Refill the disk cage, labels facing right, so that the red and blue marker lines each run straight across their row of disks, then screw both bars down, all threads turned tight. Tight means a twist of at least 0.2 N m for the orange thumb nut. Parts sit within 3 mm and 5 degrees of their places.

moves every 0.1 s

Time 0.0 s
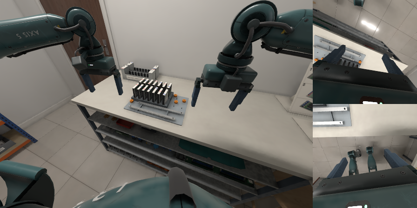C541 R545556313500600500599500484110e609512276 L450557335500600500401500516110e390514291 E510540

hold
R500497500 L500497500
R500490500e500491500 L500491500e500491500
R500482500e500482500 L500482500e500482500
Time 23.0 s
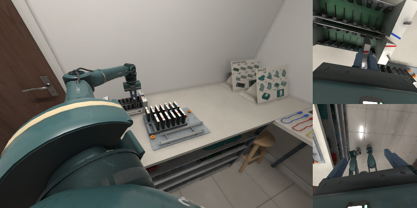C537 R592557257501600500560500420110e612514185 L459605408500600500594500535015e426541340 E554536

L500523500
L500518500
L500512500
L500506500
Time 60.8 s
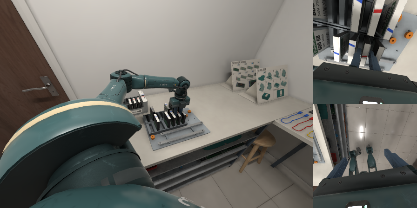C537 R592557257501600500560500420110e612514185 L533612374500600500595500533024e462546353 E554536

hold
hold
L500500500500500499477
hold
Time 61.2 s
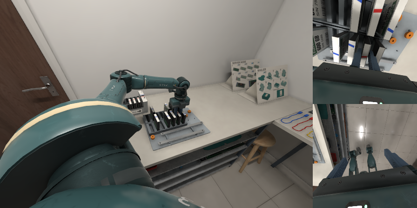C537 R592557257501600500560500420110e612514185 L533612374500600500595500533016e462546353 E554536

L500500500500500500500
hold
L500498500
L500492500
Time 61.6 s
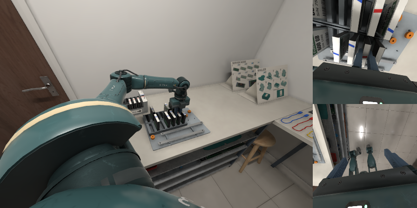C537 R592557257501600500560500420110e612514185 L533612374500600500595500532015e461546353 E554536

L500482500
L500468499
L500455499
L500449500
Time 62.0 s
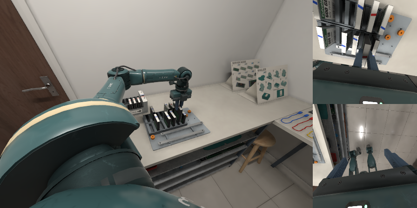C537 R592557257501600500560500420110e612514185 L533596373500600500595500532015e460542353 E554536

Re500500499 L499450500e500483500
L494458502
L487468504
L472479509
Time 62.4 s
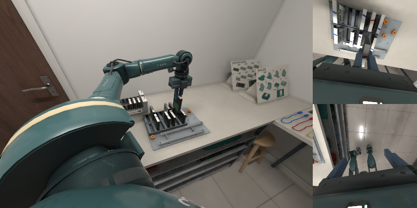C537 R592557257500600500560500420110e612514185 L529580375500600500595500532015e459537352 E554536

L458488514
L450495516500499500500
L450498516
L450500516
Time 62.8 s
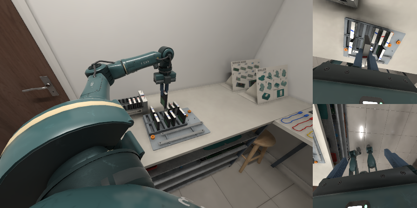C537 R592557257500600500560500420110e612514185 L508578382500600500594500533015e444537348 E554536

L449500516
L449500516
L450500516
L449500517500499500500
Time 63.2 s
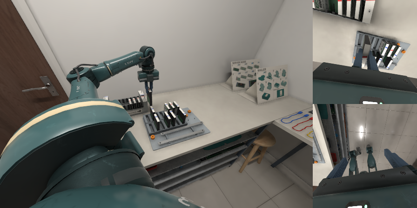C537 R592557257500600500560500420110e612514185 L486578389500600500594500533015e430539342 E554536

L449499517
L450499516
L449500516
L449500516
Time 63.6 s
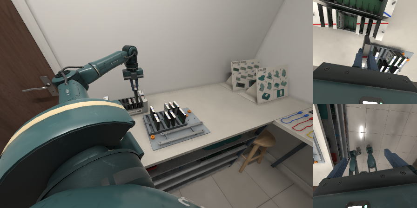C537 R592557257500600500560500420110e612514185 L463578396501600500594500534015e422540336 E554536

L450500516500499500500e489503492
L455505514e492504494
L463510512e493502495
Re501499500 L477513508e496502496
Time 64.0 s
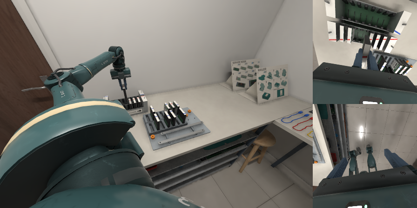C537 R592556257501600500560500420110e612514185 L445581401501600499594499535015e418541333 E554536

L491514503
L498509501
hold
hold
hold
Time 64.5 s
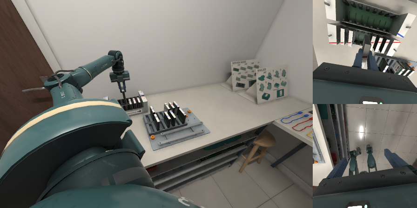C537 R592557257501600500560500420110e612515185 L444585402501600500594500535015e417542332 E554536

L501506500
L501514500501500501500
L500525500
L500533500
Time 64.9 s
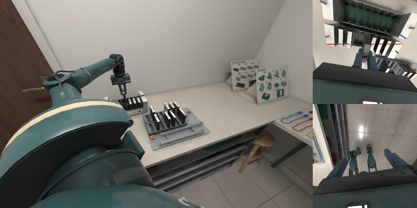C537 R592557257501600500560500420110e612515185 L444591402500600501594500535015e417542332 E554536

L500534500
L500530500
L500528500
L500527500
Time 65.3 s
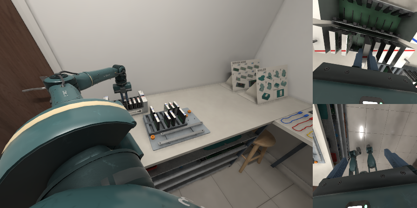C537 R592557257501600500560500420110e612515185 L444605402500600500594500535015e417542332 E554536

L500522500
L499515500
L499507500
hold
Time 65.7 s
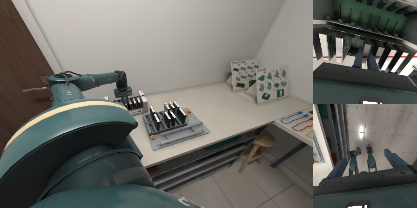C537 R592557257501600500560500420110e612515185 L444612402500600500594500535015e418542333 E554536

L500501500
hold
L500501500500500501510
L500501500500500501509
L500501500500500500500
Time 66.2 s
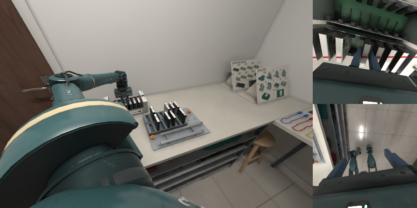C537 R592557257501600500560500420110e612515185 L444613402499600500594501535024e418542333 E554536

hold
L500499500
L500492500
L501484500
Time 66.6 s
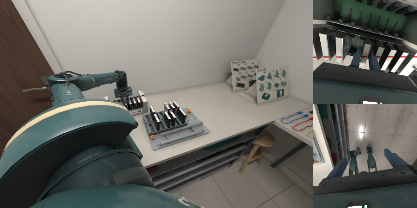C537 R592557257501600500560500420110e612515185 L444612402500600500594500535024e418542333 E554536

L503473500
L507467499
L521472498
L536482497
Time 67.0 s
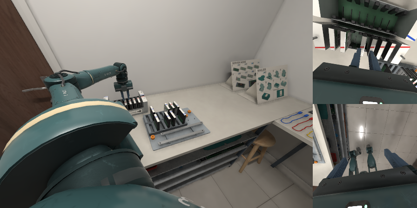C537 R592557257501600500560500420110e612515185 L448599402500600500594500535024e418541333 E554536

L547491496
L551497495
L553500495500501500500
L554500495
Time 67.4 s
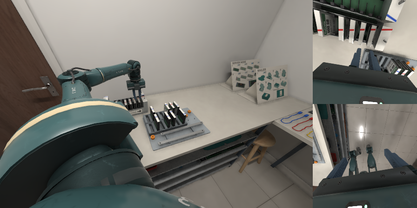C537 R592557257501600500560500420110e612515185 L467597400499600500594500535024e425541339 E554536

L552500495
L552501494
L553502495
Re500501500 L553504495500501499500e534496515
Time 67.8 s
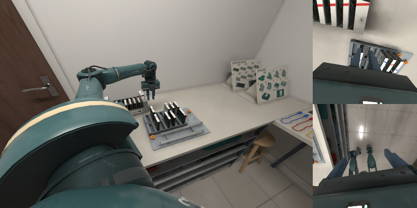C537 R592557257501600500560500420110e612515185 L493597398499600500594500534024e438541346 E554536

L552506495
L552507495
L550511495
L546511496
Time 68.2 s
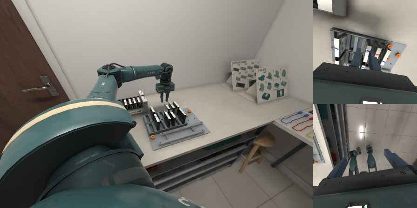C537 R592557257501600500560500420110e612514185 L516601395500600500594500533024e454540352 E554536

L534509497
L520506498500501500500
L509502499
hold
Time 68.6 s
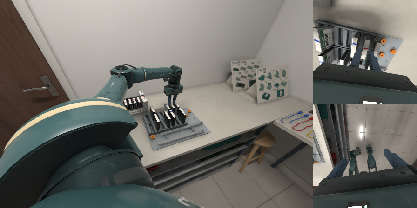C537 R592557257501600500560500420110e612514185 L526603394500600500595500532024e464541353 E554536

L500500500
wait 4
L499501500
hold
hold
hold
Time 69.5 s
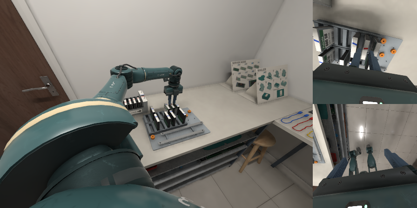C537 R592557257501600500560500420110e612514185 L526604394500600500595500532024e463541353 E554536

L500504500
L501509500500499500500
L501514500
L501517500
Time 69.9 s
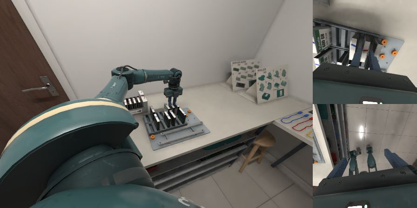C537 R592557257501600500560500420110e612514185 L526608394500600500594500533024e464542353 E554536

L500515500
L500511500500500500477
L500506500
hold
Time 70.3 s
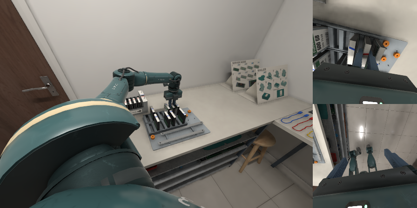C537 R592557257501600500560500420110e612515185 L526612394500600500594500533015e465544353 E554536

hold
L500498500
L500492500
L500482500
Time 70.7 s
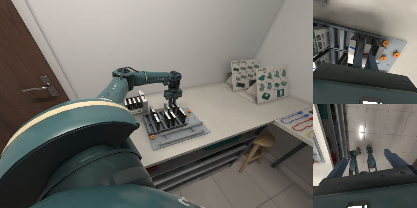C537 R592557257501600500560500420110e612514185 L526610394500600500594500533015e464543353 E554536

L500466500
L500452500
L501447499
L499449499500501500500
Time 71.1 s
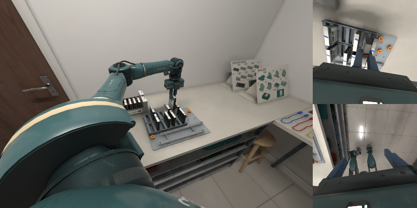C537 R592557257501600500560500420110e612514185 L526590394500600500594500533015e463538353 E554536

L493458501500508500500
L483470502500517500500
L471481502500529500500
L461490502500538500500e469498495
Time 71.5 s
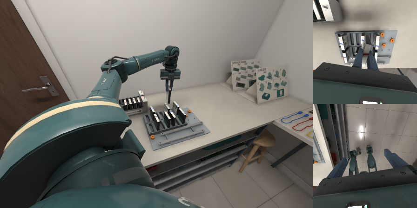C537 R592557257500600500560500420110e612514185 L519579395500600500600500508015e457534352 E554536

L457496502499543500500e465501492
L456498502499545500500e465504490
L456500502500545500500
L456500503500544500500
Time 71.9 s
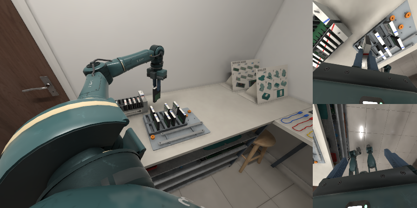C537 R592557257500600500560500420110e612515185 L498578396500600500579500439015e443536348 E554536

L455500503500545500500
L456499502500545500500
L455500502500546500500
L456500503500545500500
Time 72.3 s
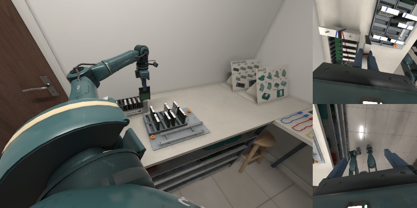C537 R592557257500600500560500420110e612515185 L478578397500600500524500403015e430539342 E554536

L456500503500545500500
L456499502500545500500
L456499502500545500500
L456499503500546500500e485507487
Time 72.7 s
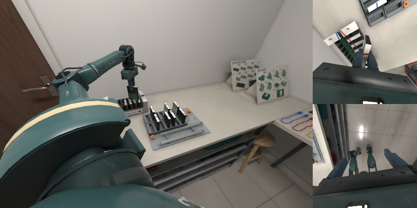C537 R592557257501600500560500420110e612514185 L459578398501600500458500409015e422541336 E554536

L456500503500545500500e487508488
L457500502501544501500e488507488
L460504502501541500500
L466510502500535500500
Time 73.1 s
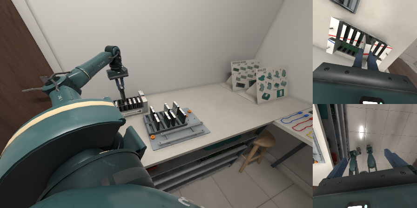C537 R592557257501600500560500420110e612514185 L443579399501600500416501446015e416544331 E554536

L478514501500523501500
L490515501500511501500
L497509500500504500500
hold
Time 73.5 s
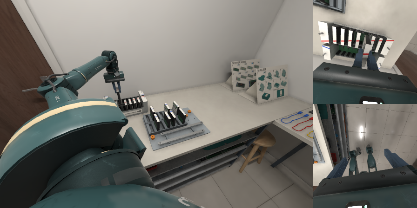C537 R592557257501600500560500420110e612515185 L436584399500600500406500465015e414544329 E554536

hold
L501499500
hold
hold
L501499500
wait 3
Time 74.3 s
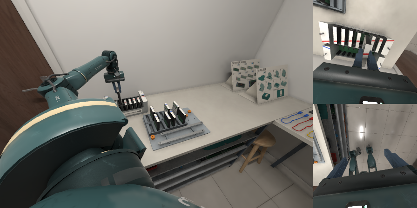C537 R592557257501600500560500420110e612515185 L437584399500600500406500465015e414544329 E554536

L500506499
L500514499
L500525499
L500533499e498504498
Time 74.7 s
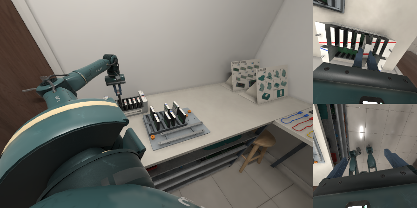C537 R592557257501600500560500420110e612515185 L437591399500600500406500465015e413544328 E554536

L500534499e498505497
L500530500
L500528500
L500527500
